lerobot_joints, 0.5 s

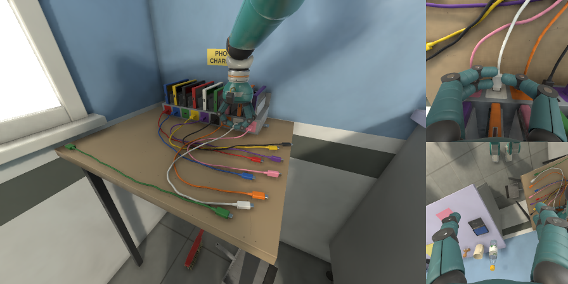R joints 117 52 -54 97 120 -115 -8, 361 -92 446, 0 0 -100, 0 100 0, 126, tips 0 -75 146, 12 74 147, -12 74 147. L joints 99 0 123 69 -90 -73 -120, 550 350 25, 0 -2 -100, -34 94 -2, 8, tips 0 15 129, 12 -7 130, -12 -13 130. Torso joints 477. Base. Head 46 31. Camera 171 65 253, 60 62 -52, 72 -70 0
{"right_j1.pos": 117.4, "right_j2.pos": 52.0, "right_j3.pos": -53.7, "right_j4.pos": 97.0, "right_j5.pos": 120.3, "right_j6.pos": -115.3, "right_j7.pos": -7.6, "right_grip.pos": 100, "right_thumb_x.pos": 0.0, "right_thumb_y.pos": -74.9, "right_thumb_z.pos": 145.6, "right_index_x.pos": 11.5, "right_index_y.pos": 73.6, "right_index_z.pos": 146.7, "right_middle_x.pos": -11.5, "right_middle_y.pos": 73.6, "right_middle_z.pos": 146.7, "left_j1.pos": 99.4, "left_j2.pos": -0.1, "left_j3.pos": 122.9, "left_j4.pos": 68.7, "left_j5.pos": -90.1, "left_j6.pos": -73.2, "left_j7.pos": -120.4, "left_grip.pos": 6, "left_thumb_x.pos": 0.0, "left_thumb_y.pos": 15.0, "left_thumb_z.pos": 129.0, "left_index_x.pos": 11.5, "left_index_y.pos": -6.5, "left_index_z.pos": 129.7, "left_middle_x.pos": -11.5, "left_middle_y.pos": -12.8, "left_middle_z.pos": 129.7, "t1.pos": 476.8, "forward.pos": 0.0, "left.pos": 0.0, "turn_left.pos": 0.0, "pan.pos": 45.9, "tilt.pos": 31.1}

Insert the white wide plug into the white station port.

{"right_j1.pos": 117.4, "right_j2.pos": 51.8, "right_j3.pos": -53.8, "right_j4.pos": 96.6, "right_j5.pos": 120.1, "right_j6.pos": -115.3, "right_j7.pos": -7.8, "right_grip.pos": 100, "right_thumb_x.pos": 0.0, "right_thumb_y.pos": -74.9, "right_thumb_z.pos": 145.6, "right_index_x.pos": 11.5, "right_index_y.pos": 73.6, "right_index_z.pos": 146.8, "right_middle_x.pos": -11.5, "right_middle_y.pos": 73.6, "right_middle_z.pos": 146.8, "left_j1.pos": 99.2, "left_j2.pos": -0.5, "left_j3.pos": 123.0, "left_j4.pos": 69.5, "left_j5.pos": -88.3, "left_j6.pos": -71.0, "left_j7.pos": -121.7, "left_grip.pos": 0, "left_thumb_x.pos": 0.0, "left_thumb_y.pos": 2.0, "left_thumb_z.pos": 122.0, "left_index_x.pos": 11.5, "left_index_y.pos": 3.3, "left_index_z.pos": 124.3, "left_middle_x.pos": -11.5, "left_middle_y.pos": -2.9, "left_middle_z.pos": 124.9, "t1.pos": 476.7, "forward.pos": 0.0, "left.pos": 0.0, "turn_left.pos": 0.0, "pan.pos": 45.8, "tilt.pos": 31.0}
